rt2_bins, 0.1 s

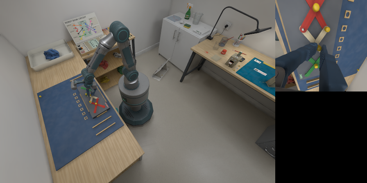R 447 -48 916, 29 -8 -95, 92 -26 30, 13. Base. Camera 406 668 1778, -31 -46 -83, -81 59 -2

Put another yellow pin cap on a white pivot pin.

0 128 128 128 128 128 128 228 128 128 128
